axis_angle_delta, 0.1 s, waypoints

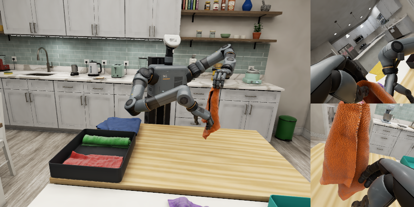R 560 -34 978, -32 28 -90, 65 76 0, 41, tips 17 18 123, 26 76 125, 6 75 125, -15 76 121. L 554 41 1186, 28 -41 -87, -49 72 -50, 1, tips 19 -42 122, 25 -60 125, 6 -58 125, -13 -54 121. Base. Camera 1382 -715 1388, -87 40 -28, 41 91 3

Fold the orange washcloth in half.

right position: -0.1 0.0 -0.1; rotation: -0.77 -0.58 -0.27 0.6; gripper: 4.0; thumb: 0.0 0.0 0.0; index: 0.0 0.0 0.0; middle: 0.0 0.0 0.0; ring: 0.0 0.1 0.0
left position: 0.0 0.0 0.0; rotation: 0.06 0.16 0.98 0.2; gripper: 0.1; thumb: 0.0 -1.2 -0.4; index: -0.1 0.9 -0.4; middle: 0.0 0.4 -0.2; ring: 0.0 0.0 0.0
base: 0.0 0.0 0.0
